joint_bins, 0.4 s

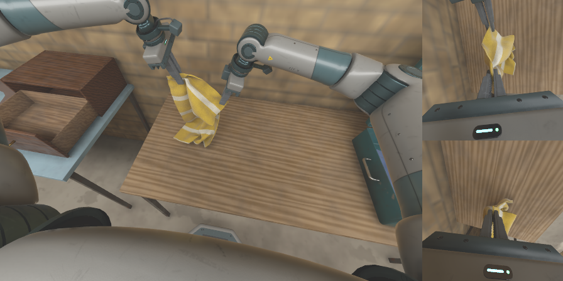R joints 84 17 -82 96 -101 79 -14, 640 55 259, 17 27 -95, -98 0 -17, 6. L joints 106 50 -98 112 92 -72 -29, 626 218 348, 28 -21 -94, -96 0 -28, 7. Torso joints 774. Base. Head 10 55. Camera 128 14 707, 56 10 -82, 17 -98 0

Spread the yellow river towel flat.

148 141 136 153 138 147 139 15 138 123 139 130 145 119 136 13 128 128 128 128 128 128
